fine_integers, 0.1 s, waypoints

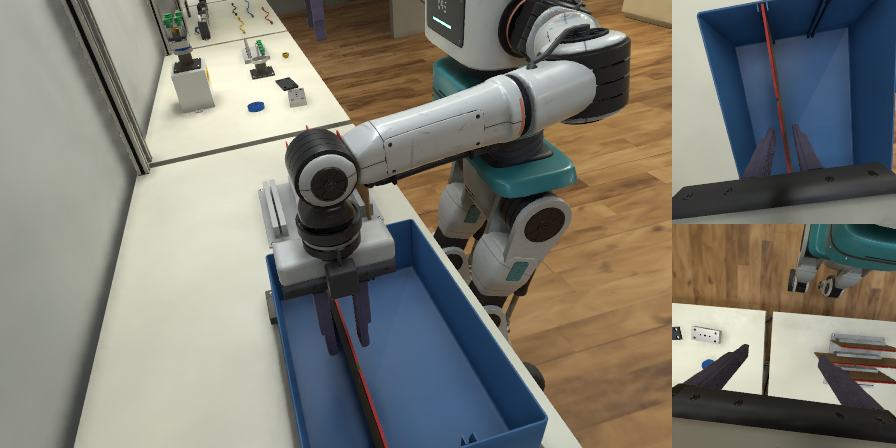R 385 -215 289, 0 0 -100, 0 100 0, 128. L 488 560 85, 1 -1 -100, -100 -6 -1, 32. Base. Camera 516 947 559, -7 -80 -59, -98 18 -12
38460,-21509,28922,26,31410,1,12800,48842,56009,8464,22860,-21544,141,3152,0,0,0

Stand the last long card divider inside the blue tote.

38441,-21568,28896,26,31408,6,12800,48267,53073,14796,22750,-21669,129,3152,25,-13,-5
